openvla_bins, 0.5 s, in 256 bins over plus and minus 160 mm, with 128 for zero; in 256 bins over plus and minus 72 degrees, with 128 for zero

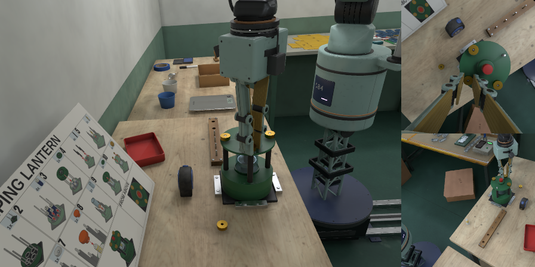R 115 17 656, 6 87 50, 68 -40 61, 23. Base. Camera 525, -6 -87 -49

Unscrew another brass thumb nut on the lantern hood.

128 128 128 123 60 89 0 128 128 128
